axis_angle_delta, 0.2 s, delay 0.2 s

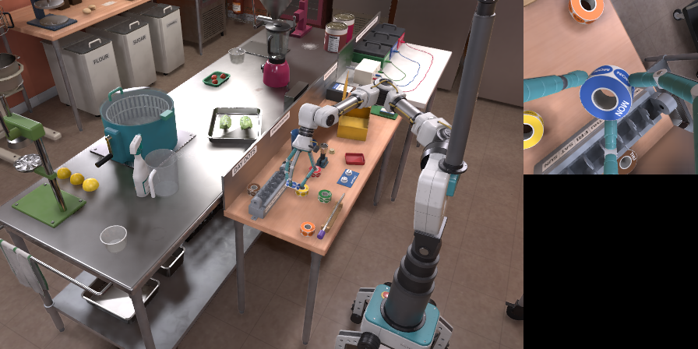R 562 25 153, -2 46 -89, 86 46 22, 54, tips 0 -35 199, 25 14 199, -32 19 199. Base. Camera -4 1309 1318, 38 -68 -63, -87 -49 1

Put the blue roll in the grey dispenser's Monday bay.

position: 5.2 3.1 0.6; rotation: 1.00 0.01 -0.01 20.4; gripper: 3.9; thumb: 0.0 1.3 -0.3; index: -1.6 -0.9 -0.5; middle: 1.8 -1.0 -0.4
